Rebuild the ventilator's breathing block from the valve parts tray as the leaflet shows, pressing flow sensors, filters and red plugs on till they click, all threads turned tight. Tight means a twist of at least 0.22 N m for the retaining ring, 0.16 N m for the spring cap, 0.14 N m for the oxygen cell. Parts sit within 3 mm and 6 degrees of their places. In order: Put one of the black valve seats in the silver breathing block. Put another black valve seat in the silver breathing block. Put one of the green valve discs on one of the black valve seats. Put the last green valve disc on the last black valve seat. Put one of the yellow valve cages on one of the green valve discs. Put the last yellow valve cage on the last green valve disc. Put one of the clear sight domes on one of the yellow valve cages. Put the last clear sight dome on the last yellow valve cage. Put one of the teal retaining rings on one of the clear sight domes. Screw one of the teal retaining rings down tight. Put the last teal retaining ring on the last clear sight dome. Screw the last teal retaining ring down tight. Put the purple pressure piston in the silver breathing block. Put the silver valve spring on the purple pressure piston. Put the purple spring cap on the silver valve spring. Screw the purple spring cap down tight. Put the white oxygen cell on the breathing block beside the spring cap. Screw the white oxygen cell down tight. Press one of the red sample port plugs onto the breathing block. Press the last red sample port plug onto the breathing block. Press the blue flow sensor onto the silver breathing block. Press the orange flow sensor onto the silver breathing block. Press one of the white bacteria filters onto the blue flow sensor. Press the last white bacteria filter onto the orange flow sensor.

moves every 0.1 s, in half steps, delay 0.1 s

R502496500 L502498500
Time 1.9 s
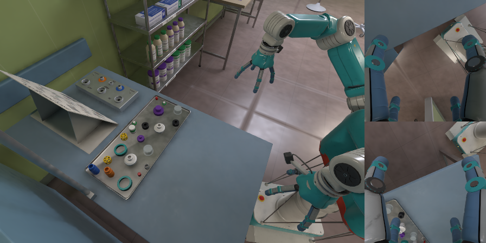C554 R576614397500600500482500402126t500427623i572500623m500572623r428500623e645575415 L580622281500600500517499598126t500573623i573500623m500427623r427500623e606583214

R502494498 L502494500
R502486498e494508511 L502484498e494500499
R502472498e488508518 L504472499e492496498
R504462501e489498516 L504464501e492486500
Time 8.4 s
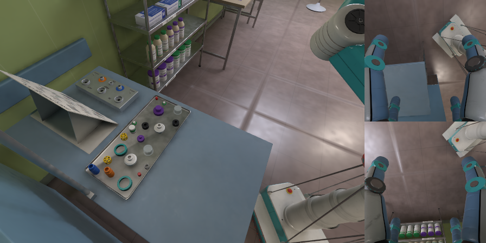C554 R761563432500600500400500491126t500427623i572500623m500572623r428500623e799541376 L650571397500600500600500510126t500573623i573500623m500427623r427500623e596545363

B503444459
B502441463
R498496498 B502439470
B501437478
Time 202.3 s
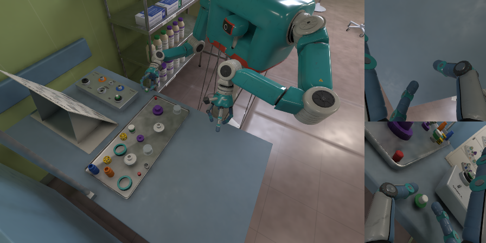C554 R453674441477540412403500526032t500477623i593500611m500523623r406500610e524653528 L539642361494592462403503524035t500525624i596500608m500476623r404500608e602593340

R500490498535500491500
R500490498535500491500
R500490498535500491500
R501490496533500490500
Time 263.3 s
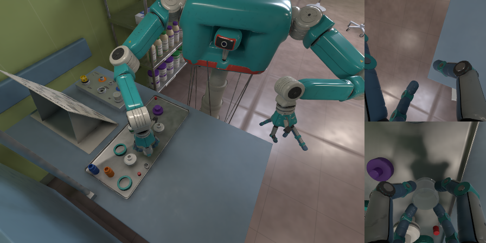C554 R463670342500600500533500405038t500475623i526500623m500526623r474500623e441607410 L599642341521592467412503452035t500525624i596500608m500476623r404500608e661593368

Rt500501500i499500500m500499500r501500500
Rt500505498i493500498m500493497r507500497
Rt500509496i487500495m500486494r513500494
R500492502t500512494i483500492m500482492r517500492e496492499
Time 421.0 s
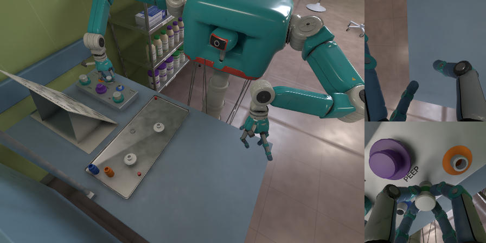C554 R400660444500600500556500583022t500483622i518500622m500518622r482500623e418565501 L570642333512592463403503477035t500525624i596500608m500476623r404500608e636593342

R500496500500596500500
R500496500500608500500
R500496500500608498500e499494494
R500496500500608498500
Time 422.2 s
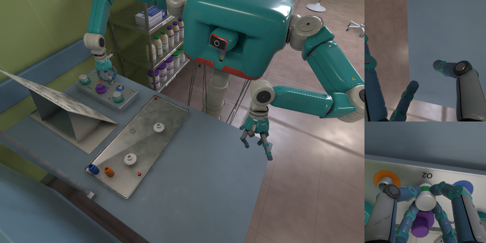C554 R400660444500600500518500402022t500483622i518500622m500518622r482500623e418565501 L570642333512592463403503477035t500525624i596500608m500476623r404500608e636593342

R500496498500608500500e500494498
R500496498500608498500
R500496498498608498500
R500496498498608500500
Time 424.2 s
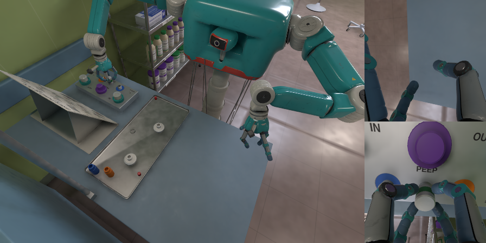C554 R400660444500600499451500587034t500476622i524500622m500524622r476500623e418564500 L570642333512592463403503477035t500525624i596500608m500476623r404500608e636593342

R502498502500392502500t500498501m500502501
R500498502500392500500
R500498502500392500500
R502498500500392502500
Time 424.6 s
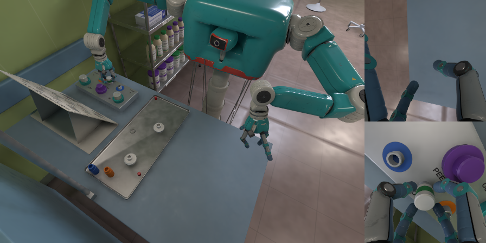C554 R400660444500600500403500524038t500474623i525500623m500526623r474500623e418565501 L570642333512592463403503477035t500525624i596500608m500476623r404500608e636593342

R502498500500392502500
R502498502500392502500
R500496502500392502500e500496498
R500496502500392502500
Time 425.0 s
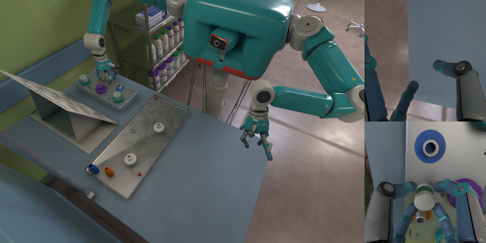C554 R400660444500600500415500447038t500474623i525500623m500526623r474500623e418565501 L570642333512592463403503477035t500525624i596500608m500476623r404500608e636593342

R500496500500392502500
R502498500500392500500
R502498500500390500500
R500498502500390502500
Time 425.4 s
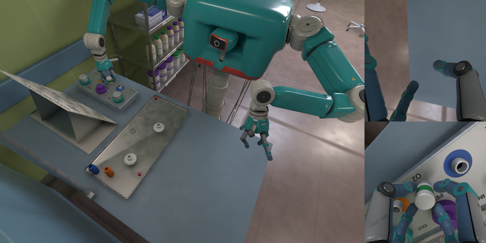C554 R400660444500600500480500402038t500474623i525500623m500526623r474500623e418565501 L570642333512592463403503477035t500525624i596500608m500476623r404500608e636593342

R500498500500392502500
R502498502500392502500e499494494
R502498502500392502500
R500496500500392502500
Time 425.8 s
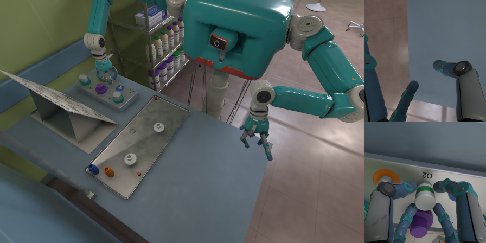C554 R400660444500600500557500418038t500474623i525500623m500526623r474500623e418564500 L570642333512592463403503477035t500525624i596500608m500476623r404500608e636593342

R500498502500392500500
R500498500500392502500
R502498500500392502500
R502498502500392502500
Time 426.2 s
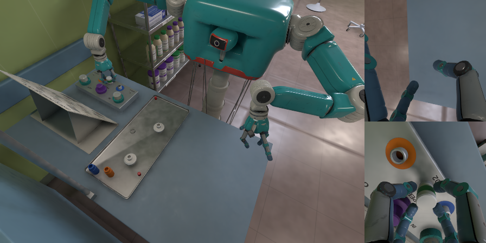C554 R400660444500600500599500484038t500474623i525500623m500526623r474500623e418565501 L570642333512592463403503477035t500525624i596500608m500476623r404500608e636593342

R500496502500392502500
R500496502500392502500
R502498502500390500500t500504500i496500500m500495500r504500500
R500498500500392500500
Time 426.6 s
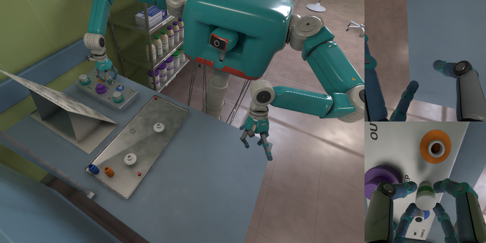C554 R400660444500600500579500561037t500475623i525500623m500525623r474500623e418566501 L570642333512592463403503477035t500525624i596500608m500476623r404500608e636593342

R500498500500416502500t500505500m500495500
R502498502500458502500t500504500i496500500m500495500r504500500
Rt500504500i496500500m500495500r504500500
Rt500505500m500494499r504500500
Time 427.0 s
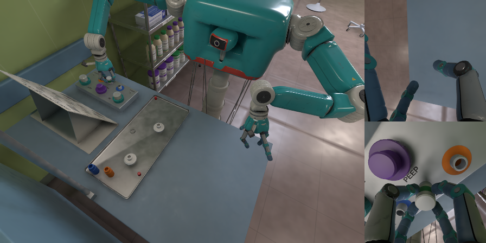C554 R400660444499600500551500586027t500480623i521500623m500520624r479500623e418566501 L570642333512592463403503477035t500525624i596500608m500476623r404500608e636593342

Rt500499500i501500500m500500499r504500500
R500498500500524498500t500504498i494500498m500492497r506500498
R500498500500568498500t500513493i482500491m500480490r517500491e499494494
R500498500500598500500t500520489i472500484m500471483r526500484
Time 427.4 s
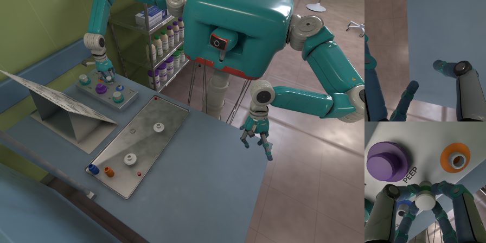C554 R400660444500600500569500572024t500481623i519500623m500519623r481500623e418565501 L570642333512592463403503477035t500525624i596500608m500476623r404500608e636593342

R500496500500606500500t500516492i478500488m500477487r521500488
R500496500498608498500m500477487
R500496500498608498500t500516492i478500488m500476487
R500496500500608500500i477500487m500475486r521500488
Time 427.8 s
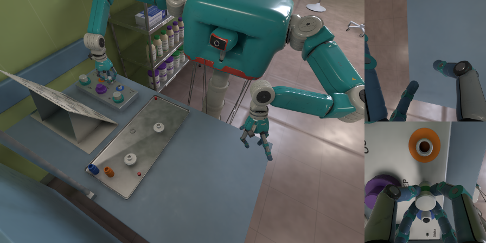C554 R400660444500600500600500502023t500482622i518500622m500518623r482500622e418565501 L570642333512592463403503477035t500525624i596500608m500476623r404500608e636593342

R500496500500608500500t500516491r522500487
R500496500500608498500t500518490i474500484m500472483r525500485
R500496500500608498500t500520488i472500482m500470481r527500483
R500496500500608498500t500521488i471500481m500469480r528500482e499494494
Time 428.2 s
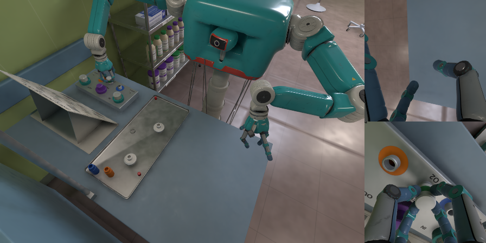C554 R400660444500600500570500429022t500482622i518500622m500518623r482500622e418566501 L570642333512592463403503477035t500525624i596500608m500476623r404500608e636593342

R500496500500608498500r527500482
R500496500500608498500
R500496500500606500500
R500496500500608500500
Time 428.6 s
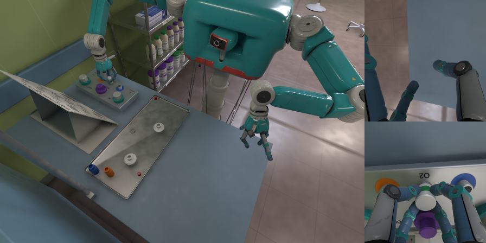C554 R400660444500600500498500400022t500482622i518500622m500518623r482500622e418565500 L570642333512592463403503477035t500525624i596500608m500476623r404500608e636593342

R500496500500608498500
R500496500500608498500
R500496500500608500500
R500496500500608500500
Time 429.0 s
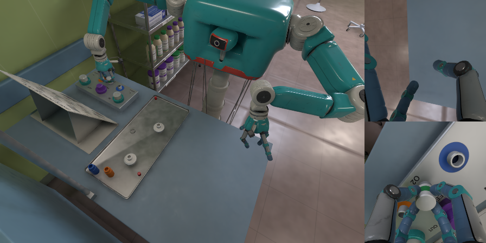C554 R400660444500600500426500432022t500482622i518500622m500518623r482500622e418565501 L570642333512592463403503477035t500525624i596500608m500476623r404500608e636593342

R500496500498608500500
R500496500498608498500e500494498
R500496500500608498500
R500496498500608498500
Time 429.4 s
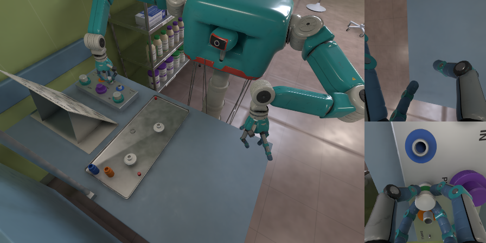C554 R400660444500600500400500506022t500482622i518500622m500518623r482500622e418565500 L570642333512592463403503477035t500525624i596500608m500476623r404500608e636593342

R500496500500608500500
R500496500500608500500
R500496500500606498500
R500496500500608498500t500511495i484500492m500483492r515500493
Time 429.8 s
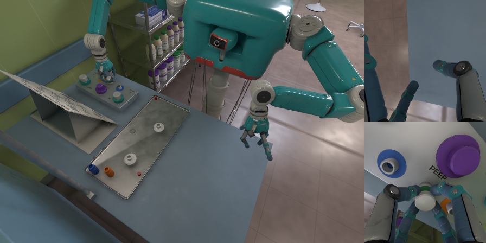C554 R400660444500600500435500576022t500482622i518500622m500518623r482500622e418565500 L570642333512592463403503477035t500525624i596500608m500476623r404500608e636593342

R500496500500608500500t500499500i499500500m500499500r501500500
R500496500500586500500t500498500i501500500m500501500r499500500
R500496500498546500500t500497500i503500500m500502500r498500500e500494498
R500498500498490500500t500497499i503500499m500503499r497500499
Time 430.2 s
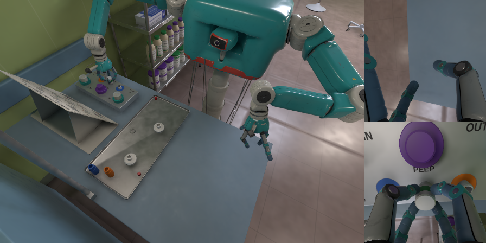C554 R400660444500600500489500599027t500480623i520500623m500521624r479500623e418565500 L570642333512592463403503477035t500525624i596500608m500476623r404500608e636593342

R502498500500434500500t500495500i505500500m500506499r495500499
R502498502502402502500m500506499r495500500
R502498502500394502500t500497501i504500501m500504500
R502498502500394502500r498500501
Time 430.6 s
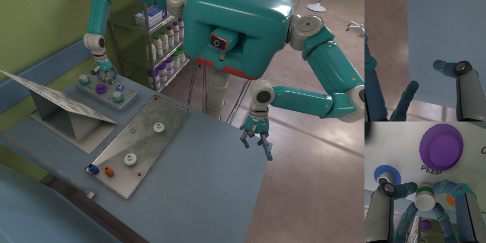C554 R400660444500600500433500574038t500475623i524500623m500526623r475500622e418565500 L570642333512592463403503477035t500525624i596500608m500476623r404500608e636593342

R500498502500392502500t500499500
R500498502500392500500
R500498500500392500500e499496494
R502498500500392502500
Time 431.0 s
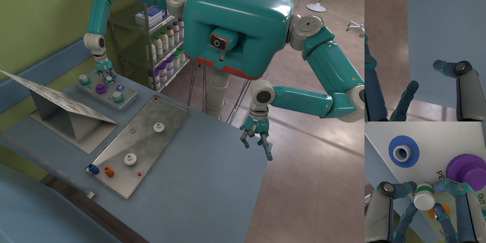C554 R400660444500600500400500503039t500474623i526500623m500527623r474500623e418565500 L570642333512592463403503477035t500525624i596500608m500476623r404500608e636593342

R502496500500392502500
R501498504500392502500
R500498502500390502500
R500498500500392500500
